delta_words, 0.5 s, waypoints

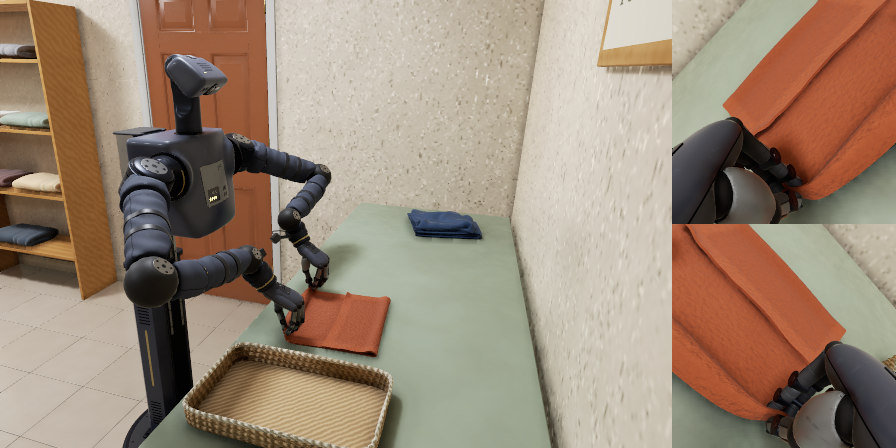R -114 654 1057, -3 100 1, 100 3 0, 0, tips 15 37 125, 21 52 126, 4 53 126, -13 47 122, -28 49 110. L -59 654 1295, -3 100 1, -88 -3 47, 0, tips 16 -37 125, 23 -51 126, 4 -50 124, -12 -47 121, -27 -48 109. Base. Camera 691, 1 33 95, 100 -2 0

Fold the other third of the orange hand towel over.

R right 33 up 35 near 9 tipaway 1 tipleft 5t504535483i498481491m500490495r500501500 L right 33 up 36 near 9 tipaway 1 tipleft 6t503466483i496518492m501507496r500500500l500499500 B500500500
